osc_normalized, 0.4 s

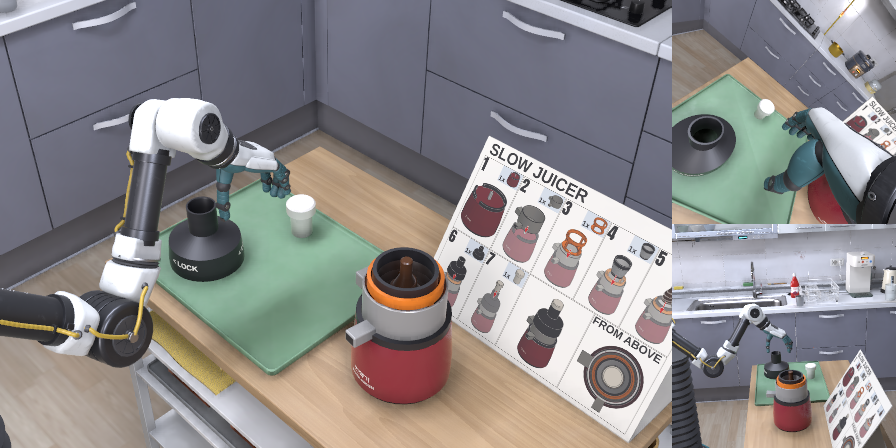R 548 -351 191, 0 0 -100, 95 -32 0, 81, tips 15 -1 124, 21 95 125, 4 95 126, -13 96 121, -27 94 107. Base. Camera -437 -956 1049, 71 32 -62, 41 -91 0

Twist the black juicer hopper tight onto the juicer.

[0.132, 0.513, -0.162, -0.007, 0.003, -0.168, -0.70, 0.000, 0.000, 0.000, 0.000, 0.000, 0.000, 0.000, 0.000, 0.000, 0.000, 0.000, 0.000, 0.000, 0.000, 0.000, 0.000, 0.000, 0.000]
